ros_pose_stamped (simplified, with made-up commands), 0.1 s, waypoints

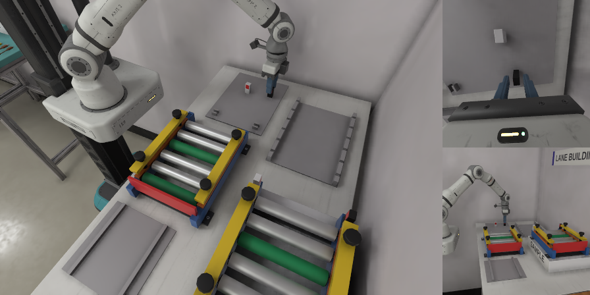R 554 361 910, -1 0 -100, 1 100 0, 30. Base. Camera 797 -386 1501, -34 53 -78, 86 51 -3
pose: {position: {x: 0.5538, y: 0.3614, z: 0.9101}, orientation: {x: -0.007, y: -1.000, z: 0.001, w: 0.003}}
gripper: {position: 0.0296}
base: {forward: 0.0000, left: 0.0000, turn_left: 0.000}

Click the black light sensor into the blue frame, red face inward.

pose: {position: {x: 0.5540, y: 0.3614, z: 0.9038}, orientation: {x: -0.009, y: -1.000, z: 0.000, w: 0.002}}
base: {forward: 0.0006, left: 0.0000, turn_left: 0.000}
